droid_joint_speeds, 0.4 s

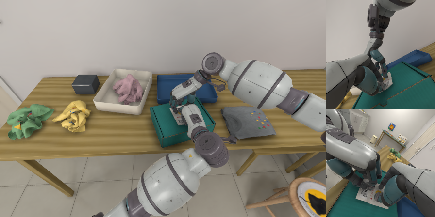R joints 83 44 -64 92 100 -69 -56, 703 -129 901, 1 4 -100, -6 100 4, 5, tips 26 40 154, 24 76 155, 9 54 93. L joints 46 2 -59 109 -48 -90 62, 648 -142 901, 57 13 -81, -79 -20 -59, 0, tips 22 -49 152, 24 -71 155, 9 -54 93. Torso joints 472. Base. Head -5 46. Camera 196 -6 1435, 70 -6 -71, -8 -100 0

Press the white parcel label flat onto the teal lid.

[0.03, -0.09, 0.01, -0.15, 0.00, -0.04, -0.05, 0.94, -0.009, -0.003, -0.001, 0.000, 0.000, 0.000, 0.000, 0.000, 0.000, 0.00, 0.00, 0.00, 0.00, 0.00, 0.00, 0.00, 0.76, -0.002, 0.002, -0.002, 0.000, 0.000, 0.000, 0.000, 0.000, 0.000, 0.000, 0.000, 0.000, 0.000, 0.00, 0.00]
